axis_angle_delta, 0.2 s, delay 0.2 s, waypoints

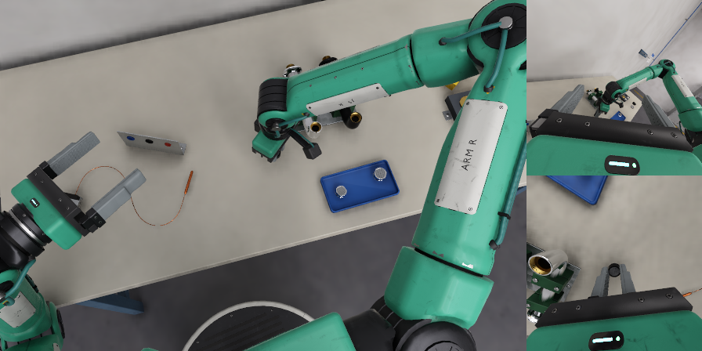R 501 -246 47, -1 0 -100, -56 83 1, 21. L 446 31 388, 42 -91 -9, -83 -42 36, 110. Camera 153 -76 963, 31 -13 -94, -38 -92 0

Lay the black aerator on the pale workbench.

right position: 0.0 -0.1 -2.6; rotation: -0.10 -0.26 0.96 1.5; gripper: 1.1
left position: 0.0 0.1 0.0; rotation: -0.71 -0.67 -0.23 0.1
